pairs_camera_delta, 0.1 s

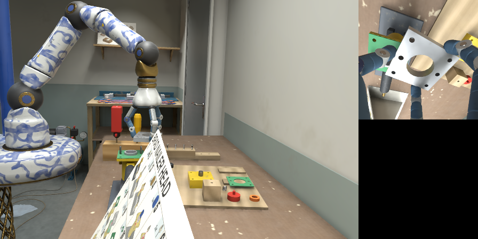R -102 47 935, -2 98 17, 100 3 -6, 78, tips 0 -42 146, 45 21 146, -44 21 147. Base. Camera 400, 3 -98 -18

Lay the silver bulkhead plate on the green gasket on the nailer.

position x=-34 y=-11 z=-35 rotation rx=+0.3 ry=-9.9 rz=-1.3 grip=-15 thumb thumb_x=+0 thumb_y=+7 thumb_z=-1 index index_x=-34 index_y=-6 index_z=-8 middle middle_x=+34 middle_y=-6 middle_z=-8 | base forward=+0 left=+0 turn_left=+0.0
